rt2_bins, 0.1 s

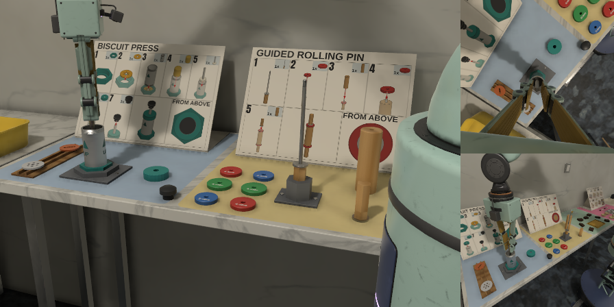R 798 -374 158, 0 0 -100, -49 87 0, 24. Base. Camera 157 519 419, 30 -89 -33, -95 -32 0

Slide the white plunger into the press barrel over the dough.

0 128 128 128 128 129 128 203 128 128 128
